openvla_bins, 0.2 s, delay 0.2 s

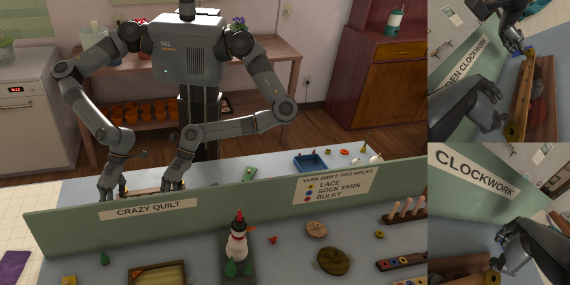R -345 200 1111, 0 80 60, -42 54 -73, 35, tips 16 24 123, 26 75 125, 6 74 124, -13 40 66. L -148 175 1148, -1 80 60, 53 -50 68, 34, tips 19 -25 123, 26 -75 125, 6 -75 124, -13 -41 66. Base. Camera 913, 1 -80 -60

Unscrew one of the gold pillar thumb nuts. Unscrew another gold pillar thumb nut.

125 121 138 128 131 131 106 128 126 128 128 128 128 128 128 128 128 128 128 126 120 138 128 133 131 110 128 129 128 128 128 128 128 128 128 128 128 128 128 128 128
